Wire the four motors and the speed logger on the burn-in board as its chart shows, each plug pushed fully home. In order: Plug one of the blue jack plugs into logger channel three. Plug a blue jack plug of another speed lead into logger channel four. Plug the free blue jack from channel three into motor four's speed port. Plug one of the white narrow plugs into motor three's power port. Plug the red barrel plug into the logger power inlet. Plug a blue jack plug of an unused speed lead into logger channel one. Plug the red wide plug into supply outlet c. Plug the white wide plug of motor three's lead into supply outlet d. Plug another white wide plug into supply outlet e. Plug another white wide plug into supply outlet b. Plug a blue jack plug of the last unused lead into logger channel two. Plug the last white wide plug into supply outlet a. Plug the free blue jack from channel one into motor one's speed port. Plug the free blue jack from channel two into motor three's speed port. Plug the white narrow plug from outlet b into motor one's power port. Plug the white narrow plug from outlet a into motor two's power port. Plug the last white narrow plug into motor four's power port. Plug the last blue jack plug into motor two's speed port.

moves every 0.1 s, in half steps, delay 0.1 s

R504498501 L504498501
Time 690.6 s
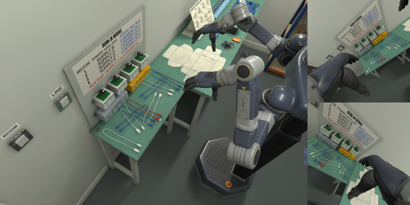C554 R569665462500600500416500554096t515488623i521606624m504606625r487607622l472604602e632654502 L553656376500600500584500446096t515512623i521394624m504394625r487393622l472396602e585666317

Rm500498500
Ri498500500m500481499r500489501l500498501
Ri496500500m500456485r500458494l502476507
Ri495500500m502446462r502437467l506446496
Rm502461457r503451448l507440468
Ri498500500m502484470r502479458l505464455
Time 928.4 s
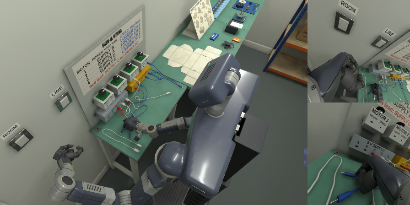C554 R458801415444582515439447560000t521544580i517548625m506544574r490540566l478539560e578757405 L420711340537548580593474473011t517472606i517434608m507457574r490460566l479461560e478738286

R520496491
R510494497
R502486503
R499478503
R503478501496494498500
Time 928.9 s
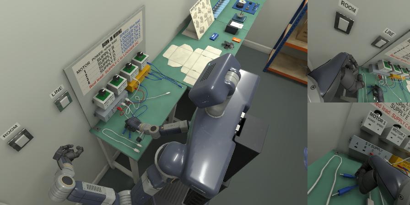C554 R461799413444582515439447560000t521544580i517548625m506544574r490540566l478539560e583757396 L420711340537548580593474473011t517472606i517434608m507457574r490460566l479461560e478738286

R512480500493482495500
R514482501492476493500
R513484502493476495500
R509488504494478497500
R508492507495480496500
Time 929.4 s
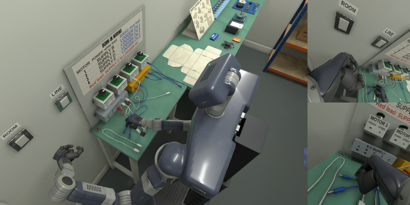C554 R463794413447585499426455550000t521544580i517548625m506544574r490540566l478539560e587756390 L420711340537548580593474473011t517472606i517434608m507457574r490460566l479461560e478738286

R509494504494480494500
R508494502492478493500
R508494502493476492500
R508494502492472491500
R511494503492470491500
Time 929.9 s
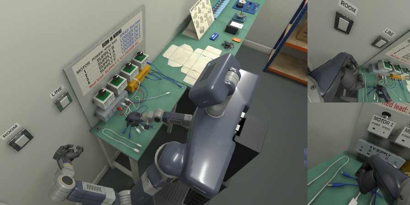C554 R465793413455588483414463535000t521544580i517548625m506544574r490540566l478539560e587757395 L420711340537548580593474473011t517472606i517434608m507457574r490460566l479461560e478738286

R511494503492468491500
R514494504491460484500
R515494505488450479500
R516494504490446478500
R515496505492450479500
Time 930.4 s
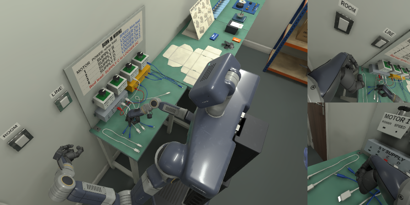C554 R470792413481590461402479499000t521544580i517548625m506544574r490540566l478539560e574758402 L420711340536548580593474473011t517472606i517434608m507457574r490460566l479461560e478738286

R511496503496470486500
hold
hold
hold
R508500502498478489500
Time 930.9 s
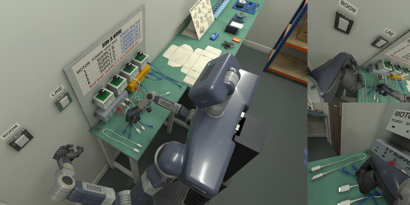C554 R471791413492590458402485487000t521544580i517548625m506544574r490540566l478539560e569757406 L420711340536548580593474473011t517472606i517434608m507457574r490460566l479461560e478738286

R515500505500454479500
R517498509500446477500
R519500505502448476500
R518500503504456479500
R515502503504466484500
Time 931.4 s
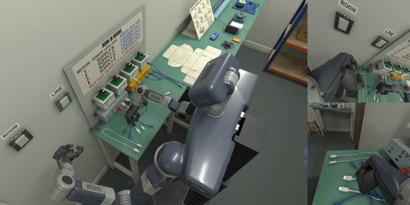C554 R477792415529589464417505445000t521544580i517548625m506544574r490540566l478539560e552751419 L419711340537548580593474473011t517472606i517434608m507457574r490460566l479461560e478738286

R510502501503476489500
R505502501503486494500
hold
R503500501
hold
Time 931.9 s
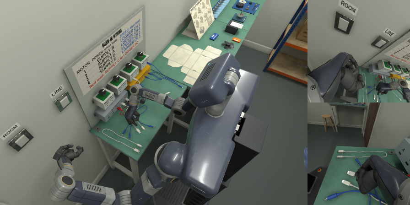C554 R478792415538587470424511435000t521544580i517548625m506544574r490540566l478539560e548749422 L420711340537548580593474473011t517472606i517434608m507457574r490460566l479461560e478738286

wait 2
Rt500500508i499509502
Rt498491529i498527504
Rt495467542i497546502
Rt495449532i499548497l501500500
Rt497456513i500534495
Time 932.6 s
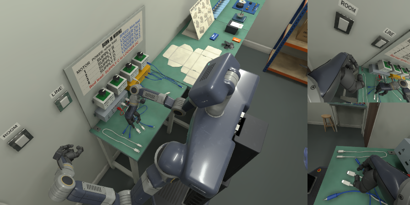C554 R478792415538587470424511436037t517514623i515589628m506544574r490540566l478539560e548749422 L420711340537548580593474473011t517472606i517434608m507457574r490460566l479461560e478738286

Rt499474500
Rt499489498
hold
hold
Rt500513501i500492501
Rt500516501i500489502
